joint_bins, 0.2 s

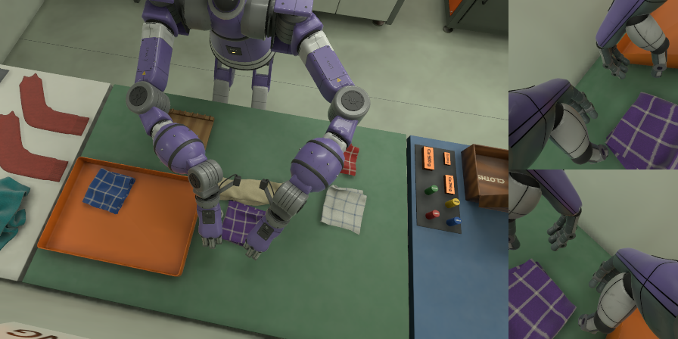R joints 102 2 -75 59 42 -67 47, 663 76 89, -1 0 -100, 98 20 -1, 44, tips 15 17 124, 21 76 125, 4 77 125, -12 77 121. L joints 112 42 -93 71 87 -44 1, 669 200 91, 0 0 -100, -88 48 0, 44, tips 15 -17 124, 21 -76 126, 4 -76 125, -13 -77 121. Torso joints 399. Base. Camera 803 199 971, -37 -5 -93, -18 98 2

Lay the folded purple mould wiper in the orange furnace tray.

134 115 118 105 138 140 125 117 128 128 128 128 128 128 128 128 128 128 128 128 127 123 126 121 119 130 144 117 128 128 128 128 128 128 128 128 128 128 128 128 128 128 128 128
